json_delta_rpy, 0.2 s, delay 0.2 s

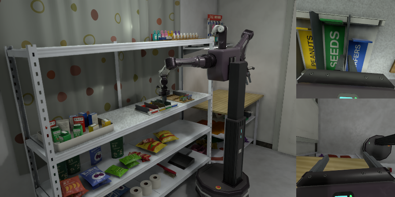R 72 -590 127, -28 -10 -95, -20 98 -4, 110. L 435 360 40, -1 0 -100, -1 -100 0, 13. Base. Camera -1055 1798 633, 74 -62 -26, -65 -76 -5

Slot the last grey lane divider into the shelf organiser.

{"left": {"position": {"x": 0.0, "y": 0.2, "z": 6.5}}}
